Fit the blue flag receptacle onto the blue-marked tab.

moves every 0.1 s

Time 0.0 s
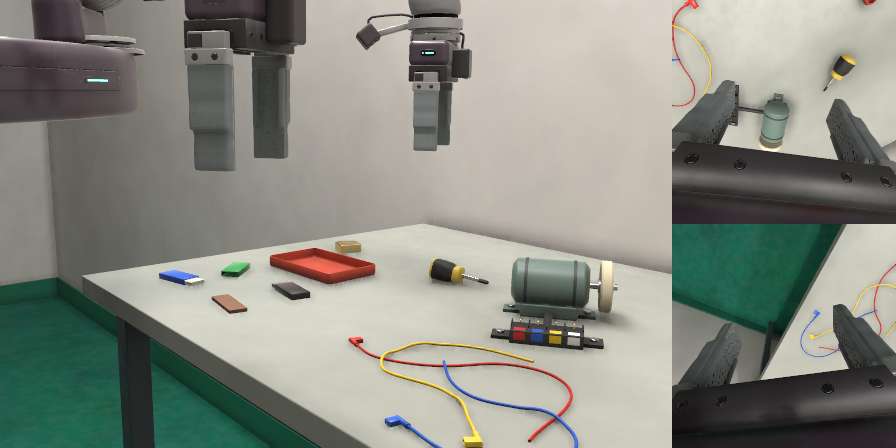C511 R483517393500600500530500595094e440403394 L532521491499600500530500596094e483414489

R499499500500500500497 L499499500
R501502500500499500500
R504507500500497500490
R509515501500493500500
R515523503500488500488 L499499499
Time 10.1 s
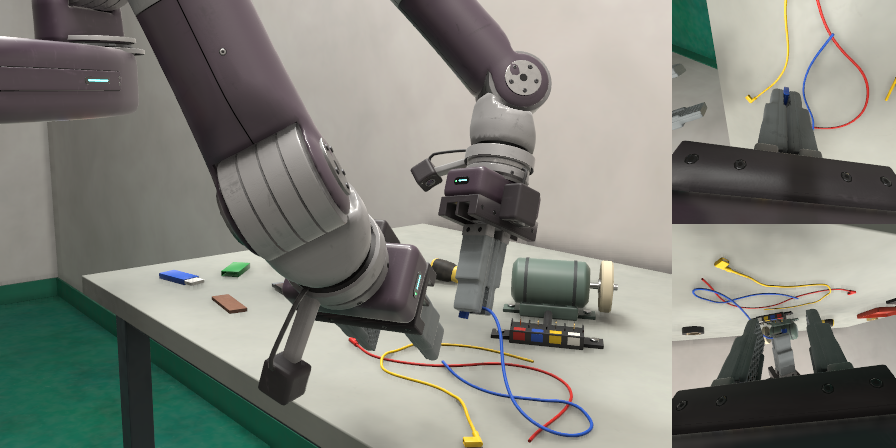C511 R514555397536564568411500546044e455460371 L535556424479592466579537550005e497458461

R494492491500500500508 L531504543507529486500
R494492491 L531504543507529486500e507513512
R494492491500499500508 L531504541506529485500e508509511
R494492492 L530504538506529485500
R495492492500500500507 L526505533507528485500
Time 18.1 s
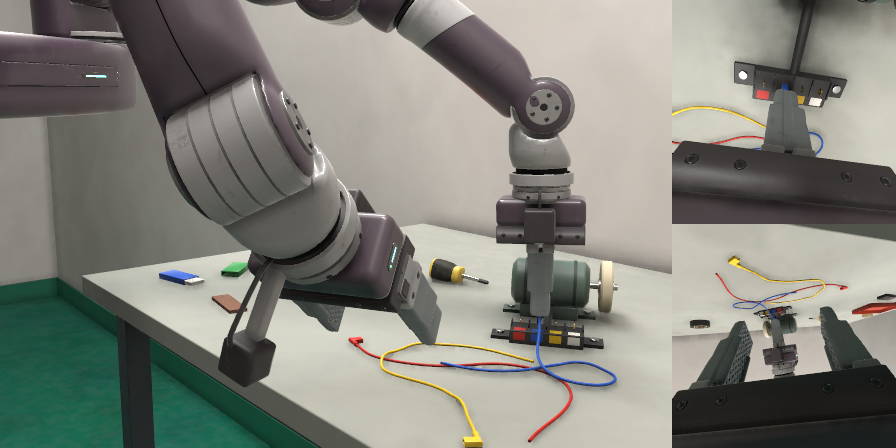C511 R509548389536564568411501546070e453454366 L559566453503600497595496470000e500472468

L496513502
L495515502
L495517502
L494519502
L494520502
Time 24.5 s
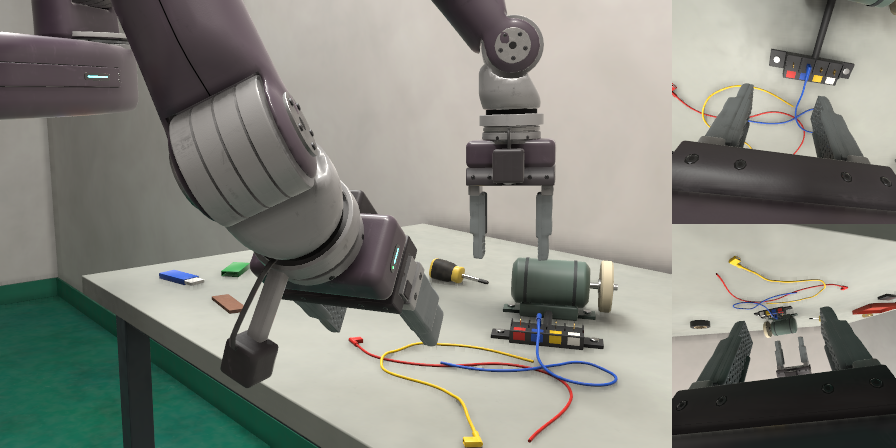C511 R510548389536564568411500546070e453454366 L550550455503600497595496470060e498445468

hold
hold
hold
hold
hold
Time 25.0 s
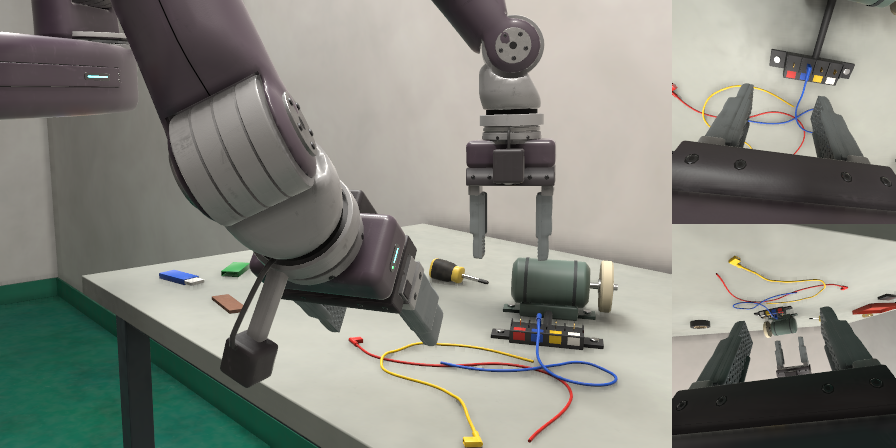C511 R510548389536564568411500546070e453454366 L550550455502600497595497470060e499445468

hold
hold
hold
hold
hold
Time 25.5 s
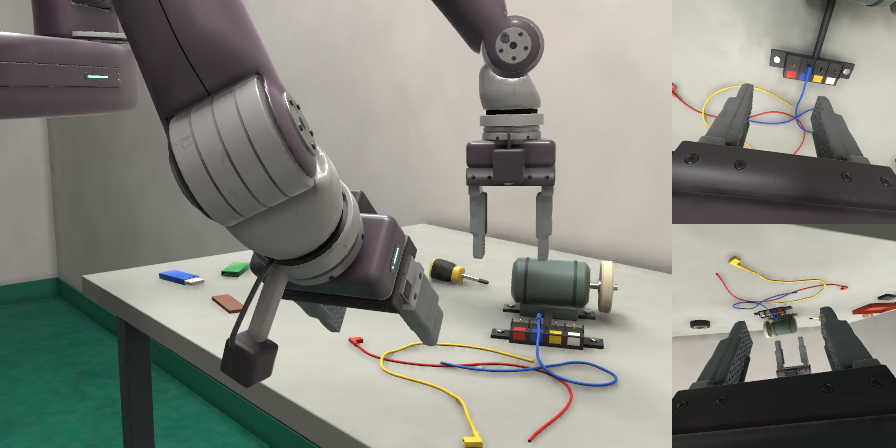C511 R510548389536564568411500546070e453454366 L550550455502600497595497470060e499445468

done
